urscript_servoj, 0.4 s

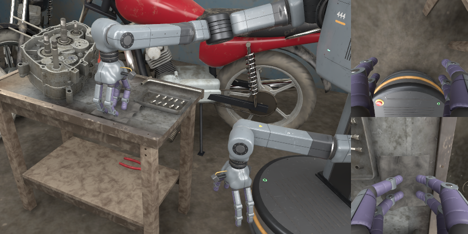R joints 69 26 -57 59 62 -99 -20, 803 -272 678, 0 0 -100, 70 71 0, 31, tips 22 -25 176, 22 25 175, -22 25 175, -22 -25 175. L joints -6 -6 -33 95 -8 -93 123, 452 5 375, 0 0 -100, 0 -100 0, 151, tips 22 88 176, 22 -88 176, -22 -88 176, -22 88 176. Torso joints 386. Camera 943 741 1248, -29 -80 -52, -94 33 2
servoj([1.2054, 0.4541, -1.0033, 1.0240, 1.0840, -1.7239, -0.3526]) # right
rq_move(203) # right
set_thumb([0.022, -0.025, 0.176]) # right
set_index([0.022, 0.025, 0.175]) # right
set_middle([-0.022, 0.025, 0.175]) # right
set_ring([-0.022, -0.025, 0.175]) # right
servoj([-0.1046, -0.1034, -0.5843, 1.6622, -0.1444, -1.6309, 2.1391]) # left
rq_move(0) # left
set_thumb([0.022, 0.088, 0.176]) # left
set_index([0.022, -0.088, 0.176]) # left
set_middle([-0.022, -0.088, 0.176]) # left
set_ring([-0.022, 0.088, 0.176]) # left
set_torso([0.386])

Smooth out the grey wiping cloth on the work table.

servoj([1.2799, 0.3833, -1.0260, 0.7792, 1.0733, -1.6678, -0.4934]) # right
rq_move(184) # right
set_thumb([0.022, -0.029, 0.176]) # right
set_index([0.022, 0.032, 0.176]) # right
set_middle([-0.022, 0.032, 0.176]) # right
set_ring([-0.022, -0.032, 0.176]) # right
servoj([-0.1035, -0.1039, -0.5838, 1.6610, -0.1437, -1.6315, 2.1388]) # left
